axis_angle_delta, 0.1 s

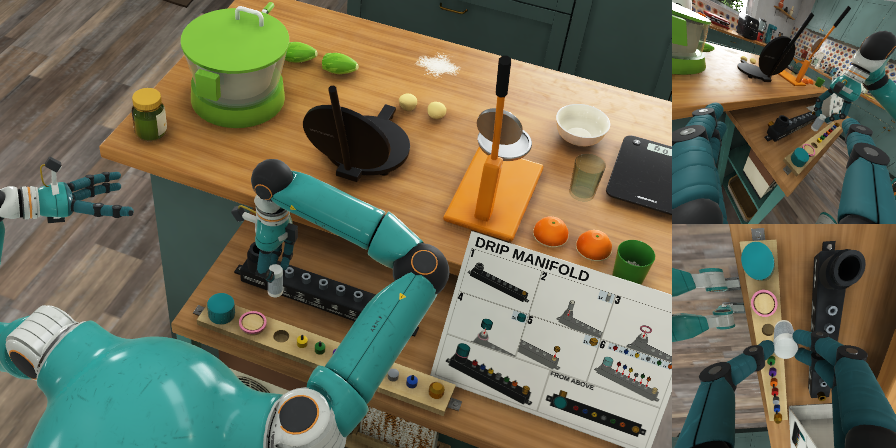R 438 -9 965, 3 1 -100, 100 1 3, 20, tips 0 -19 145, 12 18 146, -12 19 146. L 407 301 1053, 65 -75 -14, -68 -65 33, 126, tips 0 75 145, 12 -74 147, -12 -74 147. Base. Camera -696 -577 2365, 66 26 -71, 40 -92 3

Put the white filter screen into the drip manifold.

right position: 3.6 2.9 0.7; rotation: 0.35 -0.94 0.06 0.2; gripper: 0.5; thumb: 0.0 1.1 -0.4; index: 0.0 -0.9 -0.3; middle: 0.0 -1.0 -0.3
left position: 0.0 0.0 0.0
base: 0.0 0.0 0.0
